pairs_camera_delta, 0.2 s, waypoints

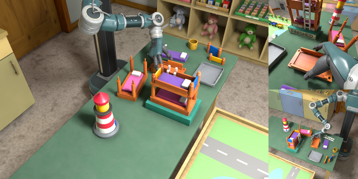R 158 -119 1250, 50 76 41, -46 63 -62, 96, tips 15 -10 124, 23 104 125, 7 104 125, -10 41 66, -21 39 60. Base. Camera 832, -3 -71 -70

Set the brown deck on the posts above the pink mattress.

position x=+2 y=+4 z=+2 thumb thumb_x=+0 thumb_y=+0 thumb_z=+0 index index_x=+0 index_y=+0 index_z=+0 middle middle_x=+0 middle_y=+0 middle_z=+0 ring ring_x=+0 ring_y=+0 ring_z=+0 little little_x=+0 little_y=+0 little_z=+0 | base forward=+0 left=+0 turn_left=+0.0
